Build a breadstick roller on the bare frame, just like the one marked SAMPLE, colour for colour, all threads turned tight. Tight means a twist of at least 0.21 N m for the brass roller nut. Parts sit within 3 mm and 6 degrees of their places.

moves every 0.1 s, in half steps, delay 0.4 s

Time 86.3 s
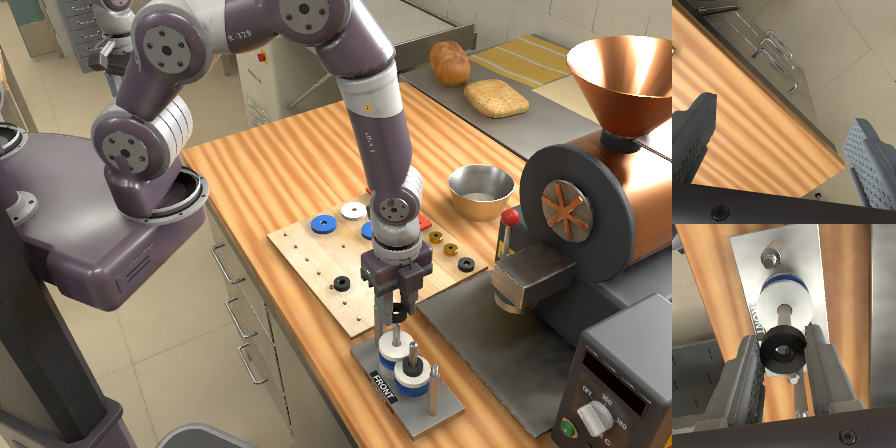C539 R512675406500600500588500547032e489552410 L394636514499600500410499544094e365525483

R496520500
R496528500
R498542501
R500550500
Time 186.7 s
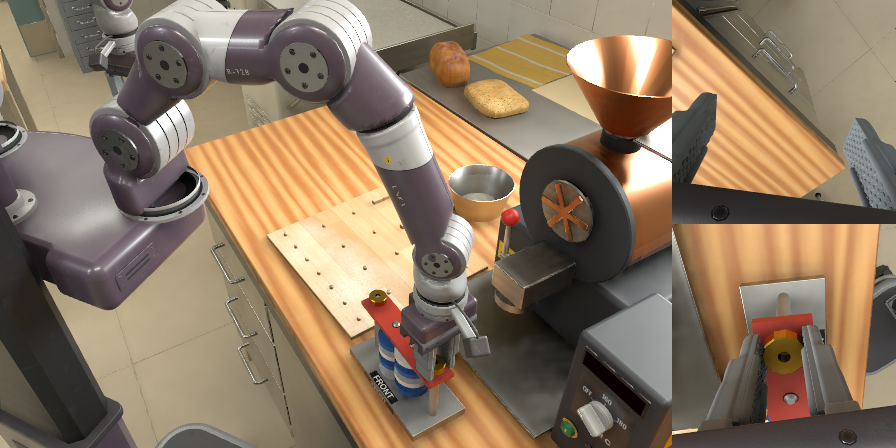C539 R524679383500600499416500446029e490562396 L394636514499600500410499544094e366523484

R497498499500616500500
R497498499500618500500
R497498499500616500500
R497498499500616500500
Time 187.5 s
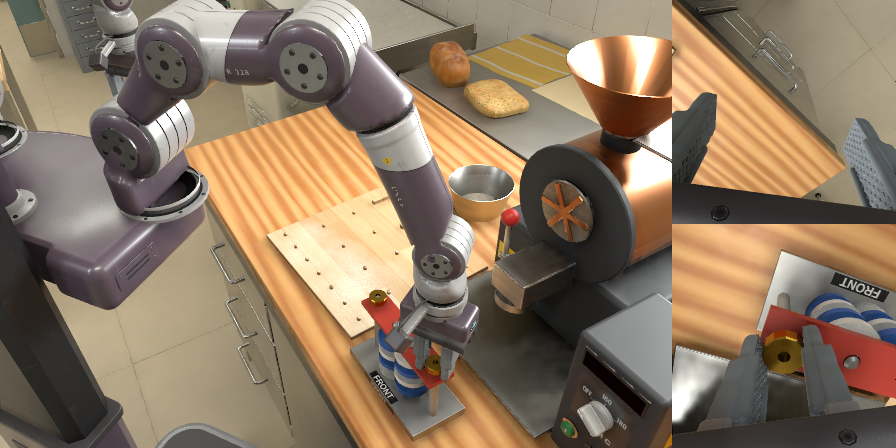C539 R524679383500600500429500570028e490562396 L394636514499600500410499544094e366523484

R497498499500618500500
R497498499498616501500
R497498499498618501500
R499498498498616501500
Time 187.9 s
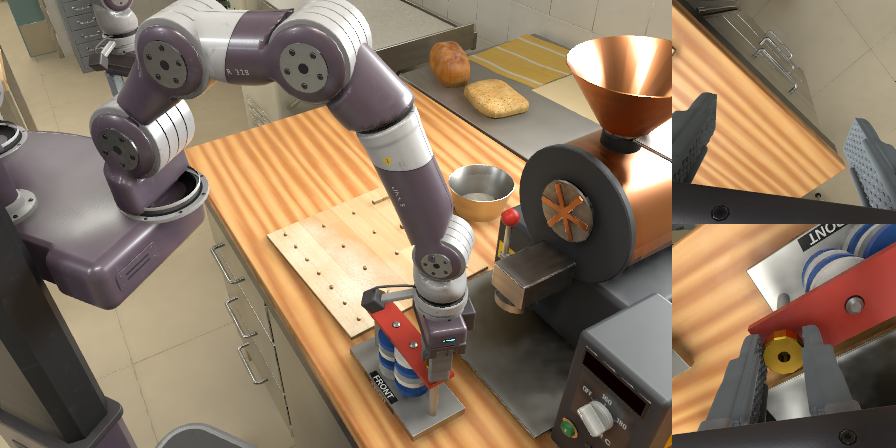C539 R524679383500600500510500600028e490562396 L394636514499600500410499544094e366523484

R497498499498618501500
R497498499498618501500
R497498499498616501500
R497498499498616501500
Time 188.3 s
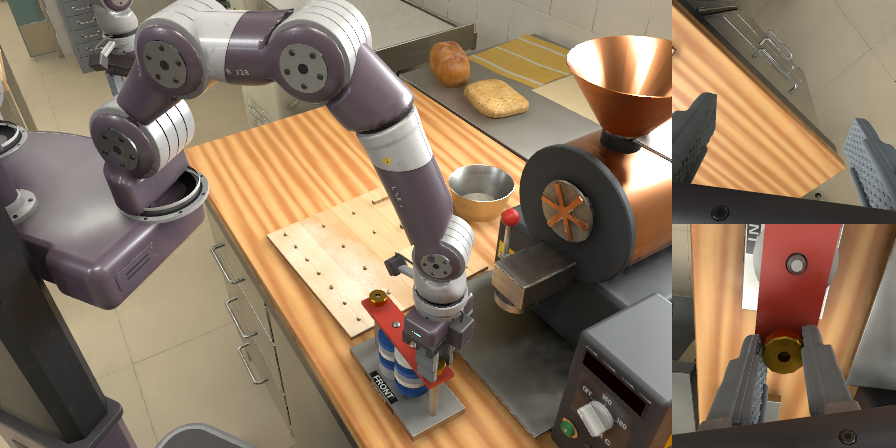C539 R524679383500600500583500556028e490562396 L394636514499600500410499544094e366523484

R497498499498618501500
R497498499500618500500
R497498499500618500500
R497498499498618501500
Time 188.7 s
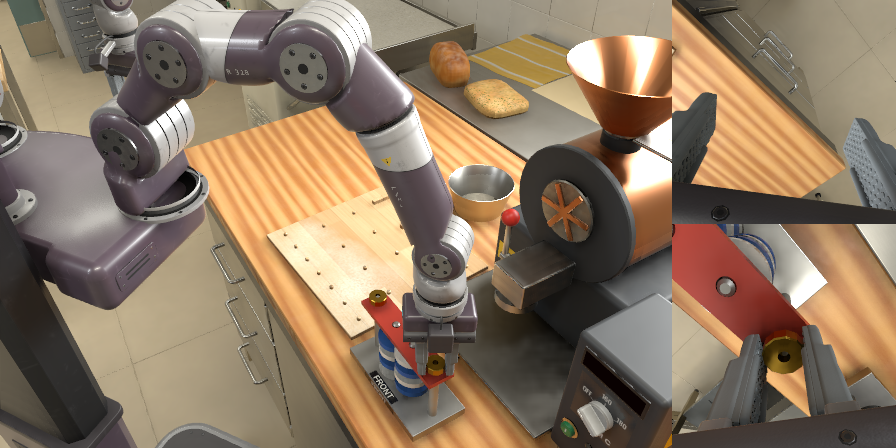C539 R524679383500600500596500471028e490562396 L394636514499600500410499544094e366523484

R497498499498618501500
R497498499500590500500
R497498499500544500500
hold
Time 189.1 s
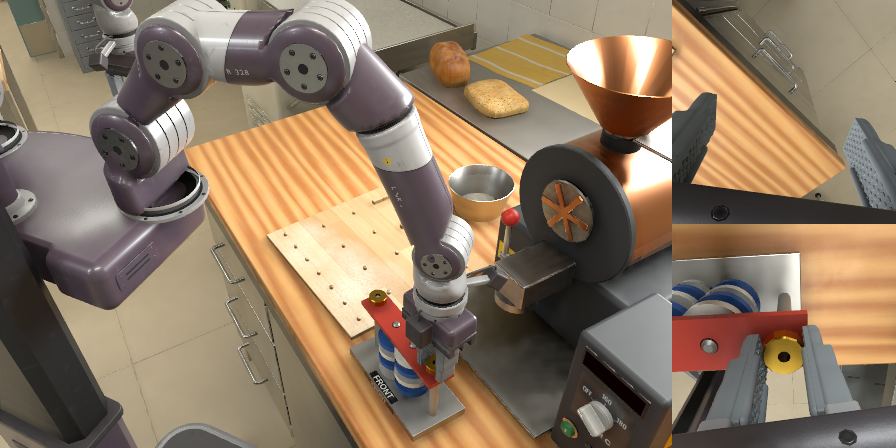C539 R524679383501600500538500407028e490562396 L394636514499600500410499544094e366523484

hold
R497498499500500500510
R497498499500500500509
hold
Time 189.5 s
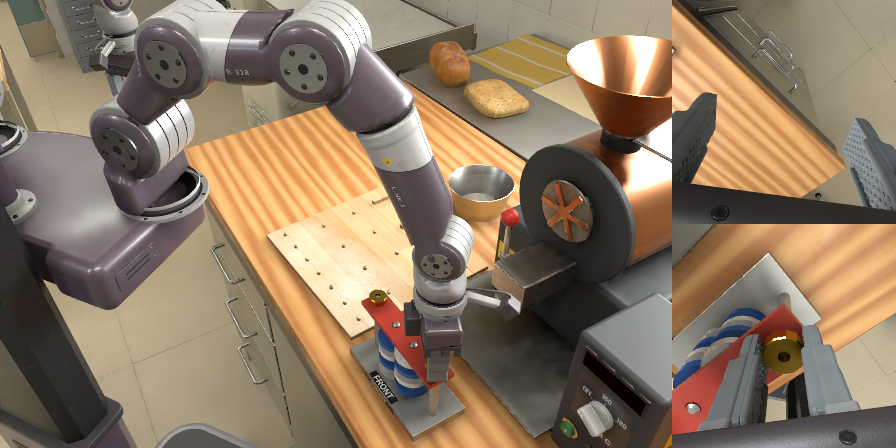C539 R524679383501600500498500400028e490562396 L394636514499600500410499544094e366523484

hold
R498498501500492500500
R498498501500452500500
R498498501500408500500
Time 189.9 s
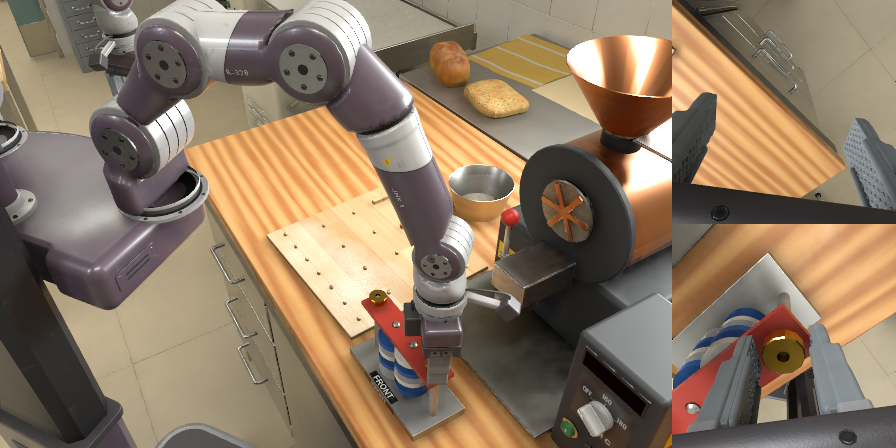C539 R524679383500600500498500400037e490562396 L394636514499600500410499544094e366523484

R497498499500388500500
R497498499500386500500
R497498499502384499500
R498498501502382499500
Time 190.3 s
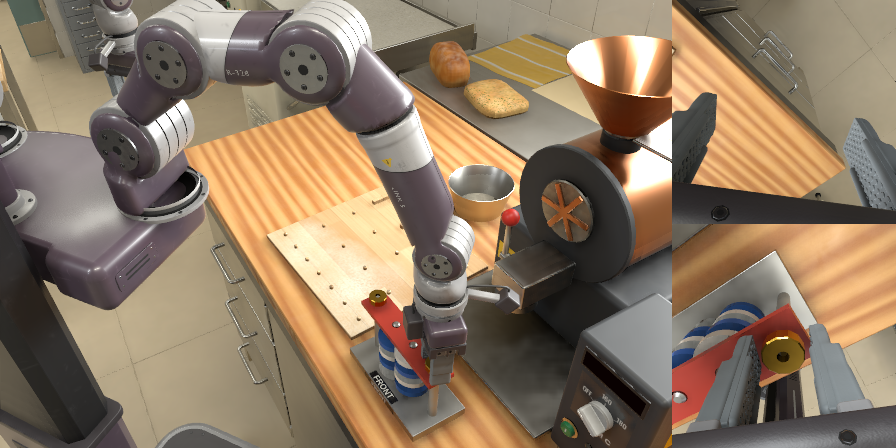C539 R524679383500600500533500406037e490562396 L394636514499600500410499544094e366523484

R498498501500384500500
R498498501500384500500
R498498501502384499500
R497498499502384499500
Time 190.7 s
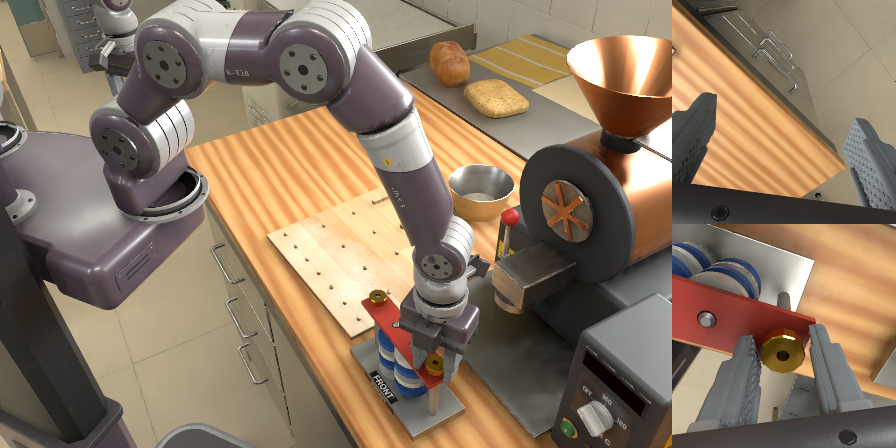C539 R524679383500600500593500464037e490562396 L394636514499600500410499544094e366523484

R497498499500386500500
R497498499500386500500
R498498501500384500500
R498498501500384500500
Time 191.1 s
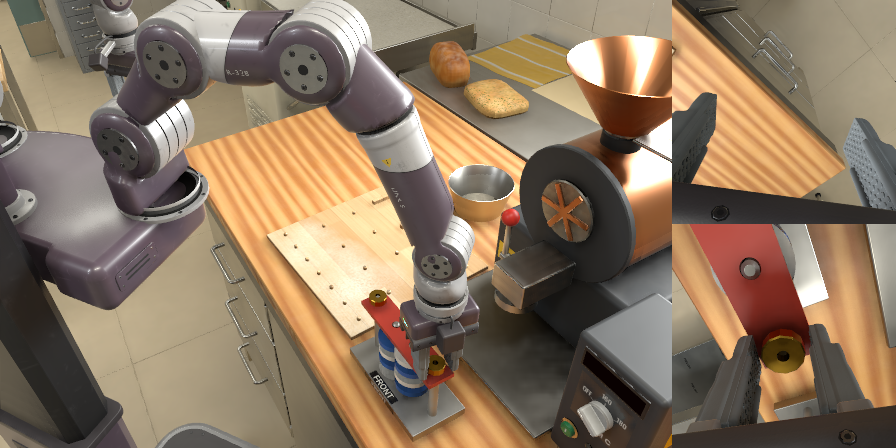C539 R524679383501600500587499549037e490562396 L394636514499600500410499544094e366523484

R496498502500384500500
R496498500500384500500
R497498499500384500500
R498498501500384500500
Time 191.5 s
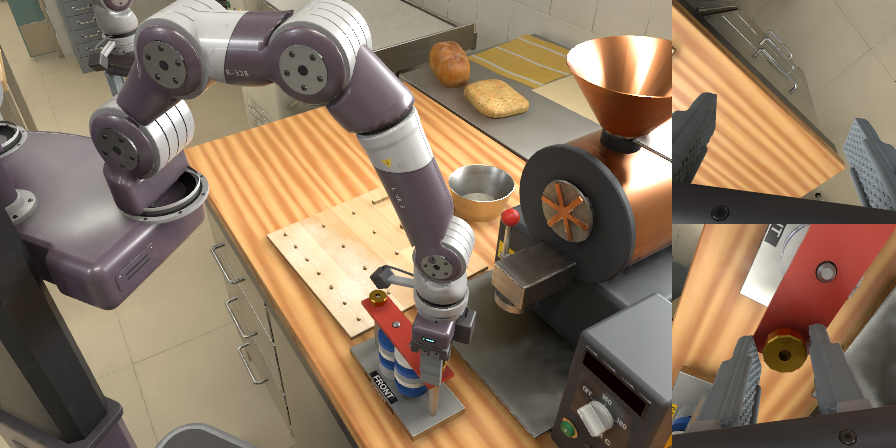C539 R524679383500600500520500598037e490562396 L394636514499600500410499544094e366523484

R498498501502384499500
R498498501502384499500
R497498499500386500500
R497498499500384500500
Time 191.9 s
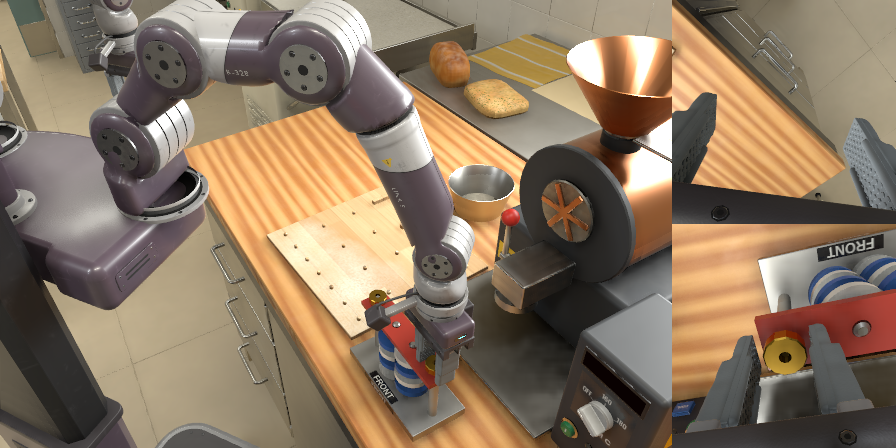C539 R524679383500600500446500584037e490562396 L394636514499600500410499544094e366523484

R498498501502384499500
R498498501502392499500
R497498499499432498500
R497498499499476498500
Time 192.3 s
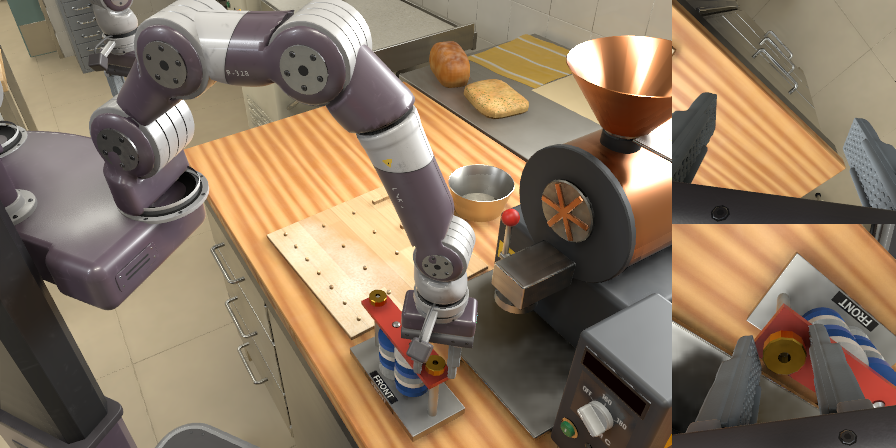C539 R524679383500600500400500502037e490562396 L394636514499600500410499544094e366523484

hold
R498498501
R498498501500502500463
hold
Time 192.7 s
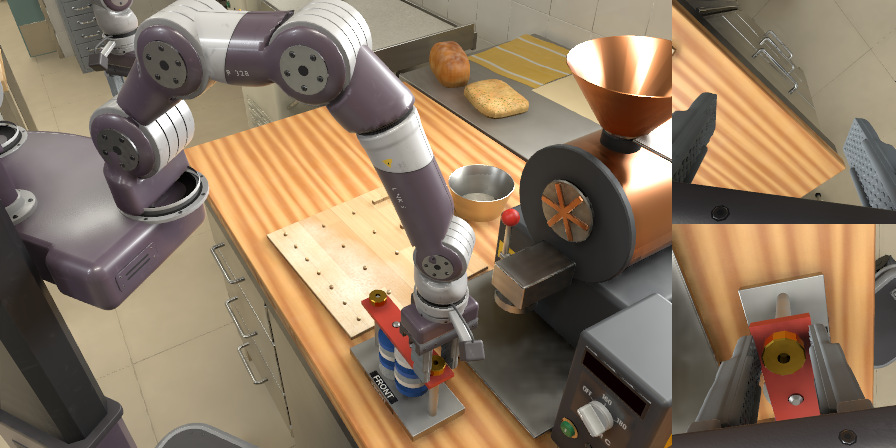C539 R524679383500600500412500452037e490562396 L394636514499600500410499544094e366523484

hold
hold
R497498499500508500500
R497498499500548500500
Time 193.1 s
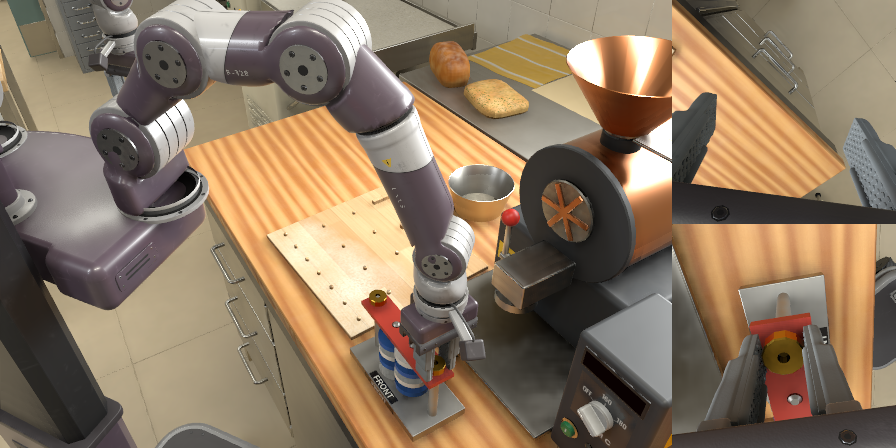C539 R524679383500600500412500452028e490562396 L394636514499600500410499544094e366523484

R497498499500592500500
R498498501500612500500
R498498501498616501500
R498498501498616501500
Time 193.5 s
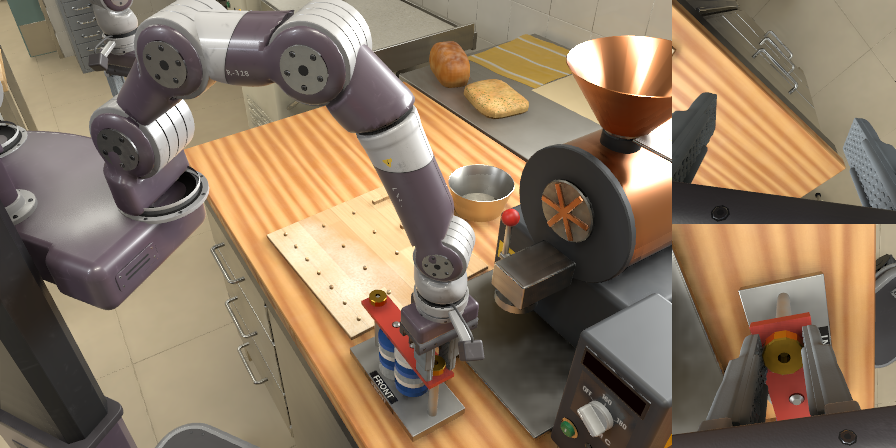C539 R524679383500600500406500465028e490562396 L394636514499600500410499544094e366523484

R498498501500616500500
R498498501500616500500
R498498501498616501500
R500498500500616500500
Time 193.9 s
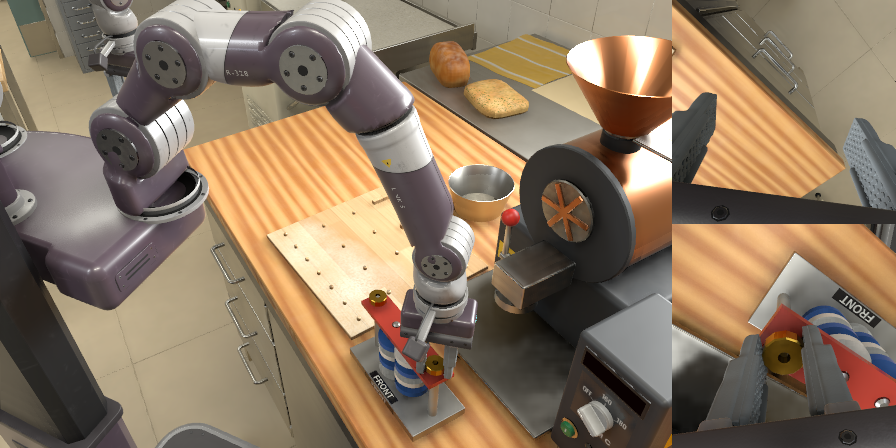C539 R524679383500600500412500548028e490562396 L394636513499600500410499544094e366523484

R500498500500614500500
R499498498500614500500
R499498498500614500500
R499498498498616501500
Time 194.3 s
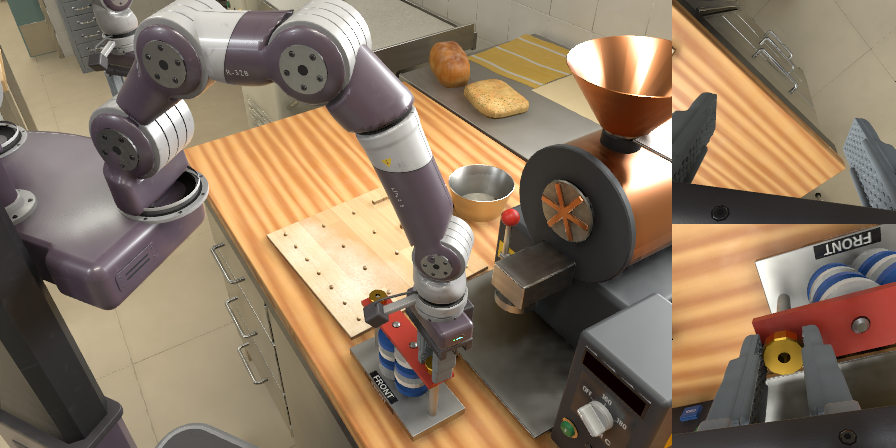C539 R524679383500600500471500596028e490562396 L394636514499600500410499544094e366523484

R499498498498616501500
R499498498498616501500
R499498498498616501500
R499498498498616501500
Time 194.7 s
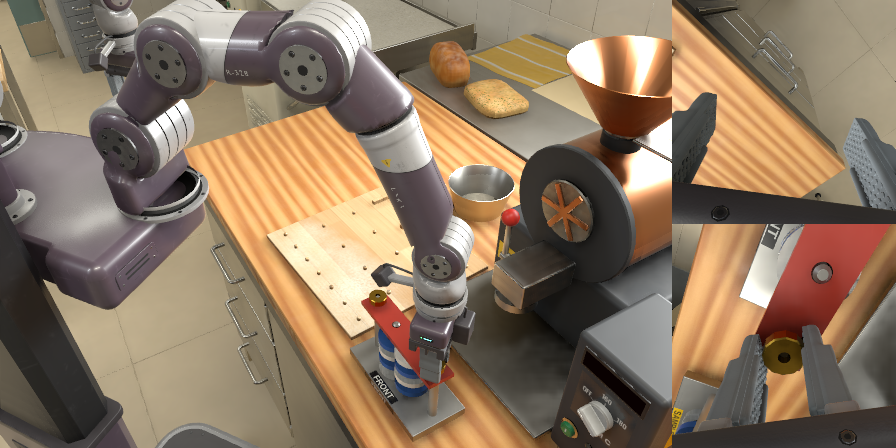C539 R524679383500600500563500578028e490562396 L394636514499600500410499544094e366523484

R499498498498614501500
R498498496498614501500
R496498497498616501500
R496498497498618501500
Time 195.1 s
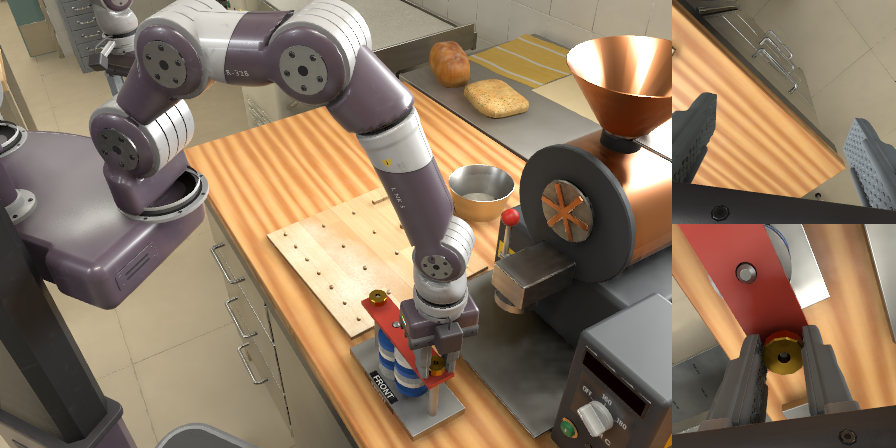C539 R524679383500600500600500501028e490562396 L394636514499600500410499544094e366523484

R496498497498618501500
R496498497498616501500
R496498497498606501500
R497498499498568501500
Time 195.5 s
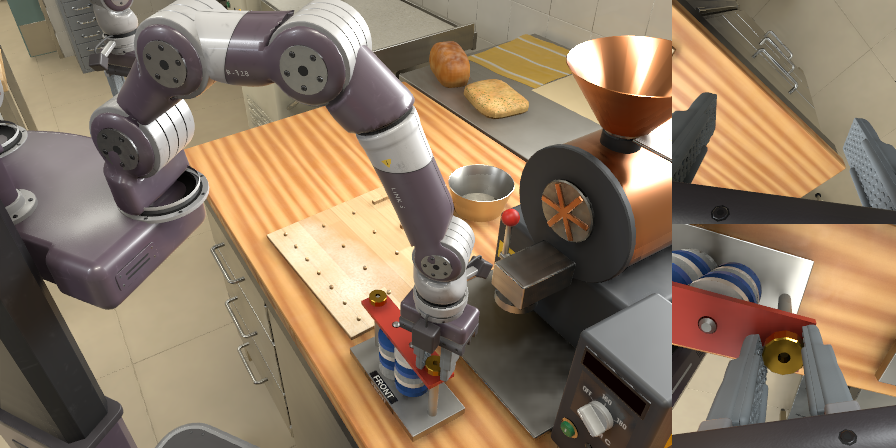C539 R524679383500600500566500424028e490562396 L394636514499600500410499544094e366523484

hold
R497498499500504500500
hold
hold
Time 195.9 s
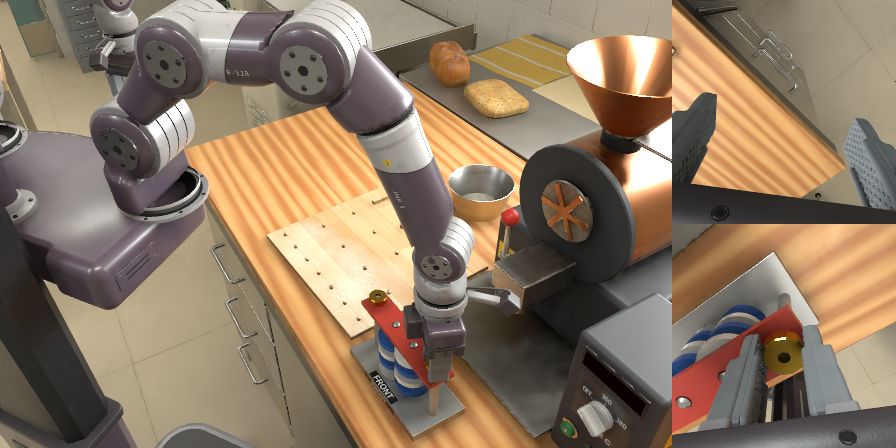C539 R524679383501600500500500400028e490562396 L394636514499600500410499544094e366523484

R497498499500500500510
R497498499500500500509
hold
hold
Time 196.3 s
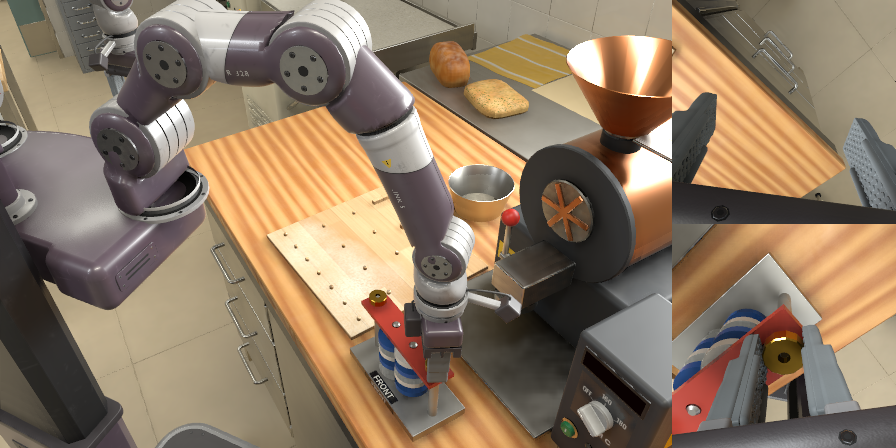C539 R524679383500600500498500400028e490562396 L394636514499600500410499544094e366523484

R496498500500492500500
R498498501500450500500
R498498501500408500500
R498498501500388500500
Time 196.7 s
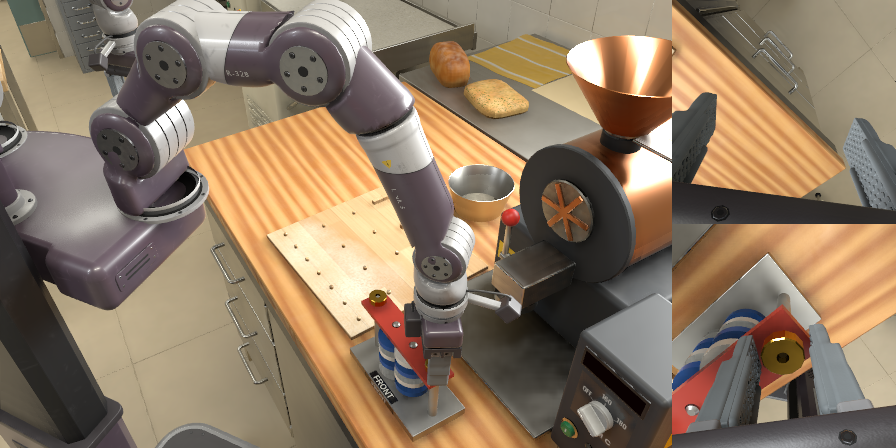C539 R524679383500600500498500400037e490562396 L394636513499600500410499544094e366523484

R497498499500386500500
R497498499502386499500
R498498501502384499500
R498498501500384500500
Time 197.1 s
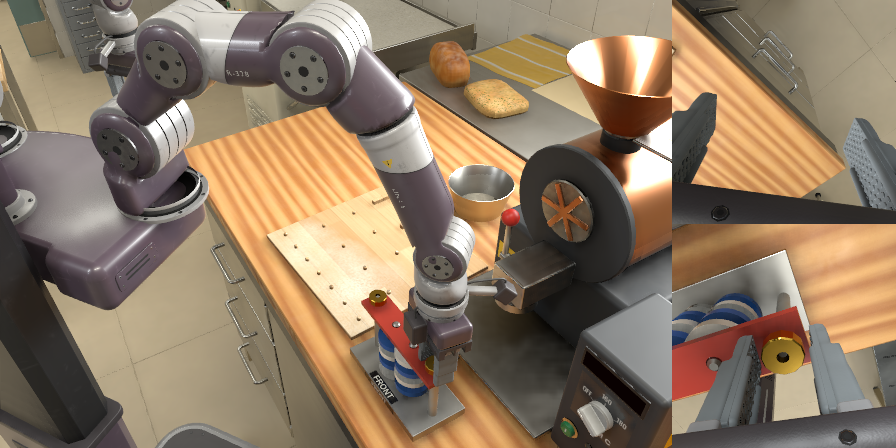C539 R524679383500600500553500415037e490562396 L394636514499600500410499544094e366523484

R498498501500382500500
R498498501502386499500
R497498499502384499500
R497498499500384500500
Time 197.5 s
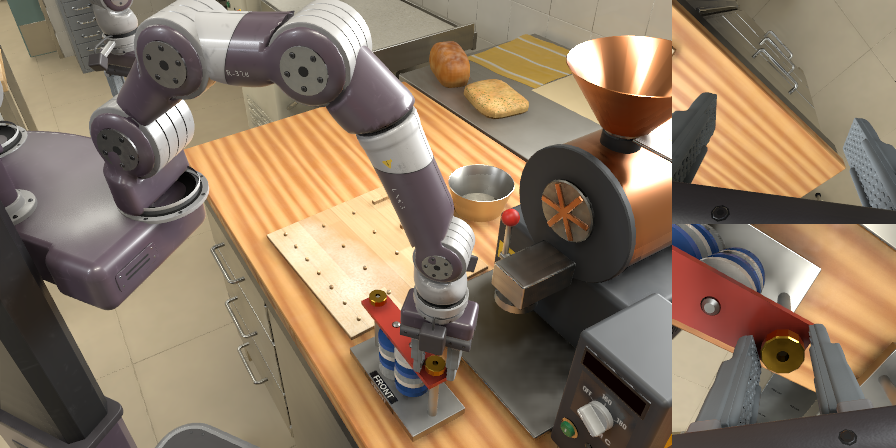C539 R524679383500600500599500486037e490562396 L394636514499600500410499544094e366523484

R497498499500384500500
R496498502500386500500
R498498501500384500500
R498498501500384500500
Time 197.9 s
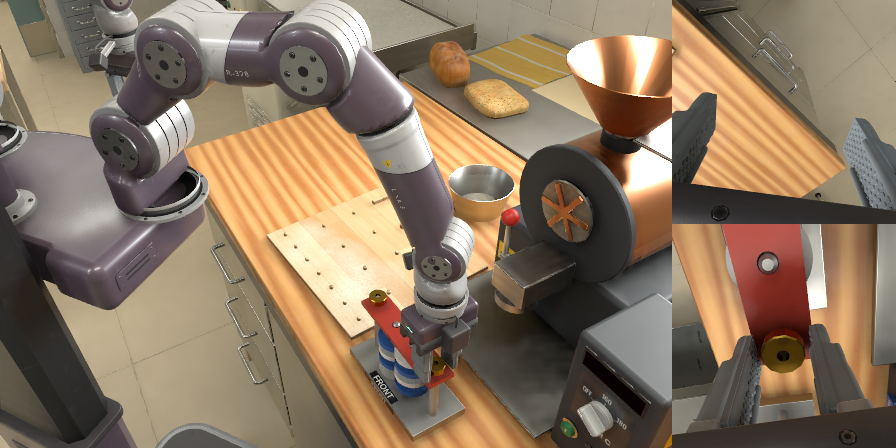C539 R524679383500600500575500567037e490562396 L394636514499600500410499544094e366523484

R497498499500384500500
R497498499500384500500
R498498501502384499500
R498498501502384499500
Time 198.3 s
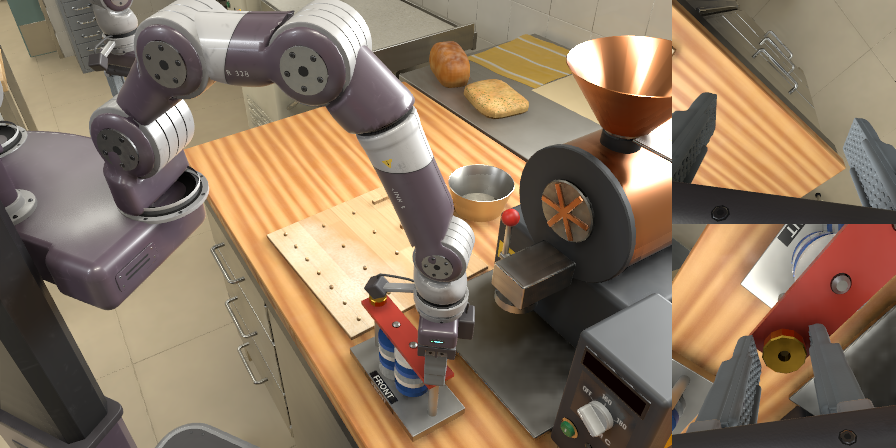C539 R524679383500600500508500600037e490562396 L394636514499600500410499544094e366523484

R497498499500384500500
R497498499500384500500
R498498501500384500500
R498498501500384500500
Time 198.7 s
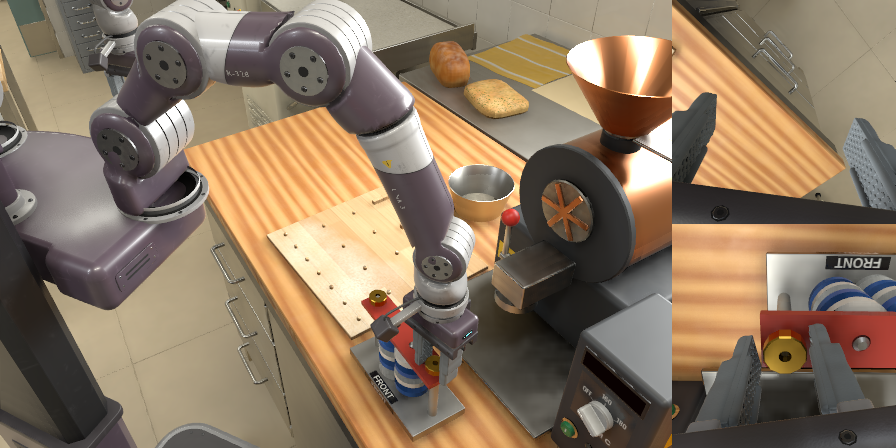C539 R524679383500600500422500562037e490563396 L394636514499600500410499544094e366523484

R498498501502392499500
R497498499502434499500
hold
hold
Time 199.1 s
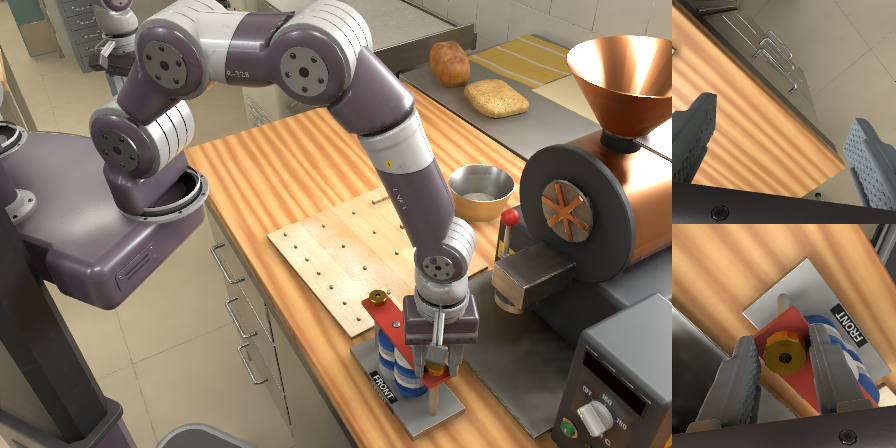C539 R524679383500600500400500490037e490563396 L394636514499600500410499544094e366523484

R498498501499500498500
hold
hold
R496498502500500500463
